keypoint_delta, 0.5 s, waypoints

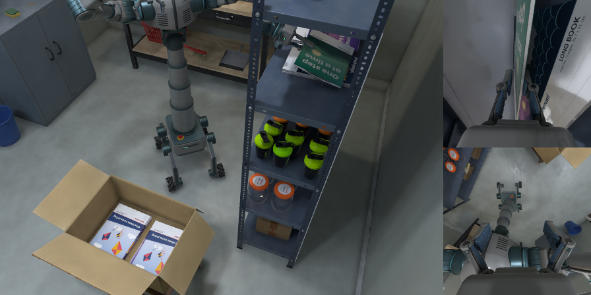R -315 785 1440, 0 100 0, -95 0 -32, 96. L 367 845 1289, 88 32 -34, -30 95 11, 18. Base. Camera 2219, 0 76 65, 100 0 0

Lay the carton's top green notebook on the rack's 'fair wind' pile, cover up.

R500500500 L515491496463557512485557503 B500500500
